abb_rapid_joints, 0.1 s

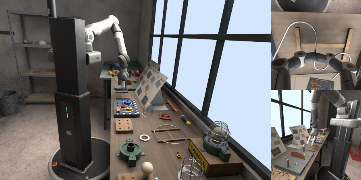R joints 1 66 -46 138 -58 -53 30, 264 -239 67, 3 1 -100, 89 45 3, 0, tips 0 -11 158, 30 126 155, 0 7 160, -30 126 155. Torso joints 918. Base. Camera -964 -795 531, 89 32 -32, 35 -93 6
MoveAbsJ [1.1,66.3,-46.4,138.4,-58.0,-53.3,29.6], vmax, fine, tool0;
g_MoveTo 0.0;
Set_thumb [0.0,-11.5,157.9];
Set_index [30.3,125.8,155.1];
Set_middle [0.0,6.7,160.2];
Set_ring [-30.3,126.3,155.2];
Set_torso [918.3];
Set_base [0.0,0.0,0.0];

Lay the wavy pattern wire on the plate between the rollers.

MoveAbsJ [2.9,65.3,-46.3,139.1,-58.2,-52.5,35.6], vmax, fine, tool0;
Set_thumb [0.0,5.0,146.0];
Set_index [30.3,125.9,155.0];
Set_middle [0.0,-19.0,140.1];
Set_ring [-30.3,127.1,154.6];
Set_base [0.1,0.0,0.0];
